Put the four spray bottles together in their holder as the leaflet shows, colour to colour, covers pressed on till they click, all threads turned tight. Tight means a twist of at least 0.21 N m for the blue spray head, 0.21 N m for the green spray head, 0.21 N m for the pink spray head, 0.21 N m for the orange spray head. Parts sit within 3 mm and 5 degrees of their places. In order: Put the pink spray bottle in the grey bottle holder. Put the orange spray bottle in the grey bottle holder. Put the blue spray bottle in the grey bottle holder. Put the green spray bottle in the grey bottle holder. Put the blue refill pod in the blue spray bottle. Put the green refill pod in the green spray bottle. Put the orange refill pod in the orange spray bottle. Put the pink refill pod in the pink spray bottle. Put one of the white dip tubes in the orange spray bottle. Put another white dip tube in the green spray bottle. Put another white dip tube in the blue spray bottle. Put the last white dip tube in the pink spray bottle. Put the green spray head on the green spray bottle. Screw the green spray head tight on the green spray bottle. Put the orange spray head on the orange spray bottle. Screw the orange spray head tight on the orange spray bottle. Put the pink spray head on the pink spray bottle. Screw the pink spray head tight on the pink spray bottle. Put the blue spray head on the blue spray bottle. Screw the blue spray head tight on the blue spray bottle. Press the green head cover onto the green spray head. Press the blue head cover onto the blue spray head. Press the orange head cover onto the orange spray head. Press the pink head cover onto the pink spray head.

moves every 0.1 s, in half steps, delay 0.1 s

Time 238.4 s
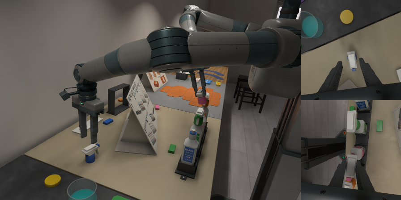C521 R569578483532594487416534542027e560486570 L448614425501600500419501558051e514514379

hold
hold
R504508500
R506520499
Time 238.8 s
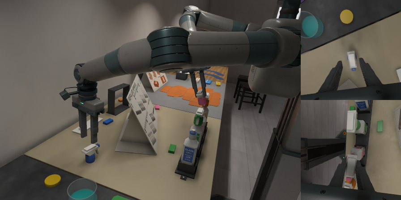C521 R569579483532594487416534542027e560486570 L448613425501600500419500558051e514514379

R506528499
R506532499
R504530500
R503526501
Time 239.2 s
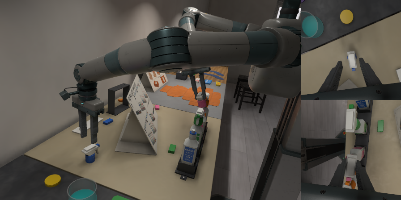C521 R569583482532594487416534542027e559490570 L448614425501600500419501558051e514514379

R503518501
R503512501
R504508500
R508504499
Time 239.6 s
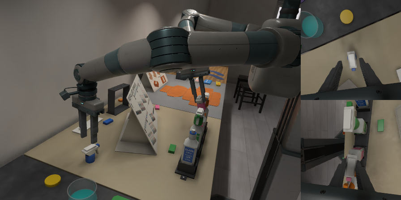C521 R569586482532594487416534542027e558492569 L448614425501600500419501558051e514514379

R510502498501500502500
R512500497502500506500
R512500497505498511500
R512500497507498517500e497462473
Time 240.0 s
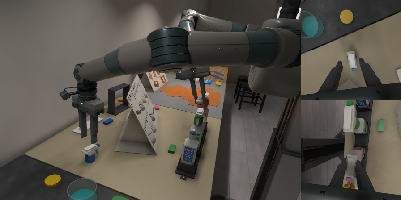C521 R570587482530595488415533542027e558491568 L448614425501600500419501558051e514514379

R514500496508500523500
R514500498509500527500
R514502496510500528500
R512502497511500530500
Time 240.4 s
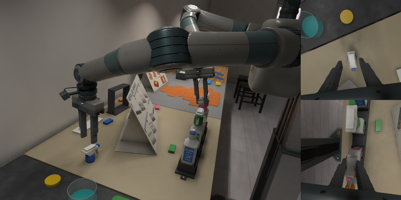C521 R572587481519598492412521543027e557483562 L448614425501600500419501558051e514514379

R510504498512500528500
R510504498510500524500
R508504499508500518500
R504504500504500514500
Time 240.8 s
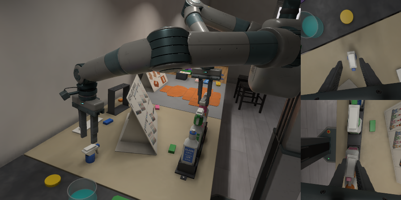C521 R573588481505600498410505544027e557477553 L448614425501600500419501558051e514514379

R503506503502500510500e498490481
R503506503
hold
R503502501
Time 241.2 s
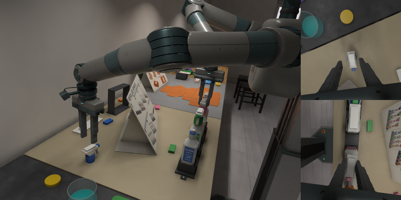C521 R573589481500600500410500544027e557475550 L448613425501600500419501558051e514514379

hold
hold
R503502501500528500500
R503502501500560500500
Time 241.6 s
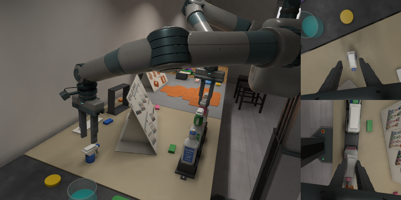C521 R573589481500600500411500546027e557475550 L448614425501600500419501558051e514514379

R503502501500600500500e499506503
R503502501500628500500
R503502501500646500500
R503502501500654500500e498506501
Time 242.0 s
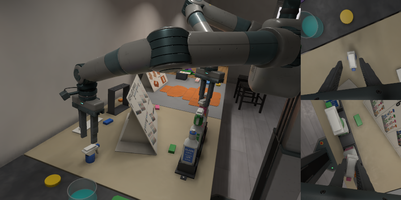C521 R573589481500600500451500587027e557476550 L448614425501600500419501558051e514514379

R503502501500656500500
R503502501500658500500
R503502501500658500500e498506505
R503502501500658500500
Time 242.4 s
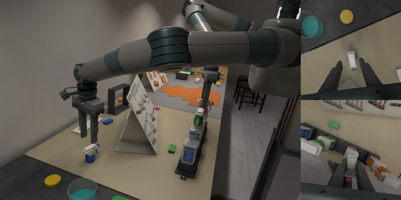C521 R573589481500600501530499595027e556476550 L448614425501600500419501558051e514514379

R503502501498658501500e500506504
R503502501498658501500
R504502500498658501500e499506507
R504502500498658501500
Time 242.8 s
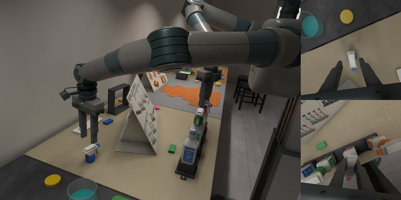C521 R573589481500600501590500543027e556477550 L448614425501600500419501558051e514514379

R503502501498658501500e500506504
R503502501498658501500
R502502499498660501500e500506504
R502502499498660501500
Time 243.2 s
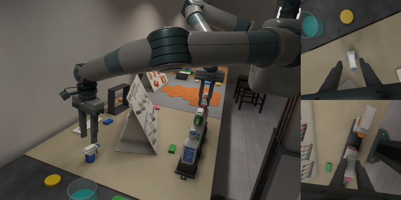C521 R573589481501600501593500462027e556477551 L448614425501600500419501558051e514514379

R502502499498654501500
R502502499498634501500e499508507
R502502499498608501535
R502502499498570501500
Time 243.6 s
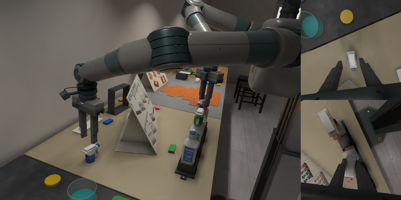C521 R573589481501600500543500410038e556477551 L448613425501600500419501558051e514514379

hold
hold
R503498503500498500540
R503498503500468500540
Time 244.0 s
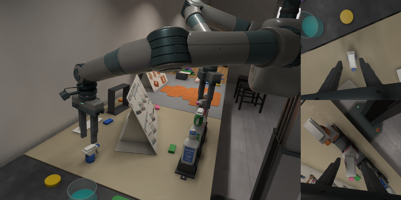C521 R573590481501600500528500404092e556478551 L448614425501600500419501558051e514514379

R503498501500432500519
R503498501500394500500e501498497
R503498501500368500500
R503498501500354500500e501494497
